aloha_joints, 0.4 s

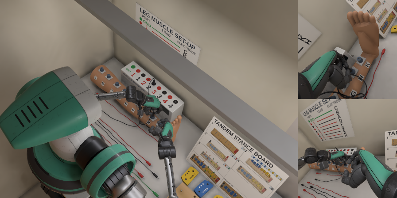R joints 6 66 -32 132 49 -26 74, 380 -76 1089, 0 82 -57, 100 0 0, 12, tips 18 28 106, 17 66 108, 6 43 74, -10 40 66, -22 39 59. L joints 25 22 -42 98 24 -61 16, 488 24 953, 5 -6 -100, -87 49 -7, 1, tips 17 -34 107, 19 -55 110, 7 -46 63, -10 -44 55, -22 -42 50. Torso joints 417. Base. Camera -256 -584 2420, 44 38 -81, 71 -70 6
[0.435, 0.383, -0.738, 1.718, 0.416, -1.073, 0.280, 0.01, 0.017, -0.034, 0.107, 0.019, -0.055, 0.110, 0.007, -0.046, 0.063, -0.010, -0.044, 0.055, -0.022, -0.042, 0.050, 0.104, 1.157, -0.556, 2.308, 0.861, -0.455, 1.299, 0.12, 0.018, 0.028, 0.106, 0.017, 0.066, 0.108, 0.006, 0.043, 0.074, -0.010, 0.040, 0.066, -0.022, 0.039, 0.059, 0.417, 0.000, 0.000, 0.000]

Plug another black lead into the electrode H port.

[0.435, 0.382, -0.739, 1.716, 0.416, -1.075, 0.281, 0.01, 0.018, -0.031, 0.106, 0.018, -0.063, 0.107, 0.006, -0.045, 0.071, -0.010, -0.041, 0.062, -0.021, -0.039, 0.057, 0.105, 1.158, -0.557, 2.308, 0.862, -0.454, 1.299, 0.13, 0.018, 0.028, 0.106, 0.018, 0.067, 0.107, 0.006, 0.044, 0.074, -0.010, 0.040, 0.066, -0.021, 0.040, 0.059, 0.417, 0.000, 0.000, 0.000]
